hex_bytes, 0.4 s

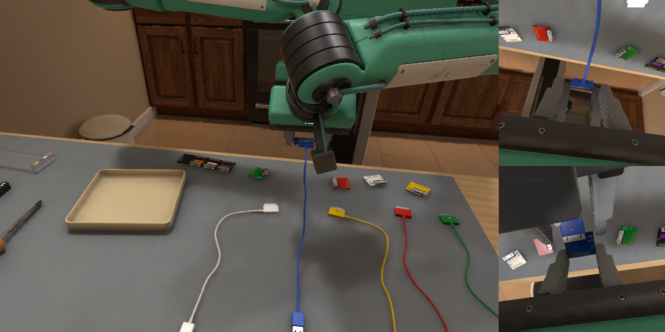R 96 278 514, -3 99 -17, -99 0 16, 34. L 93 264 473, 10 79 60, -99 0 15, 44. Camera 382, 0 56 83, 100 0 0

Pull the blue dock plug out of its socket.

800800800800800800FFF802802812800800800F5F
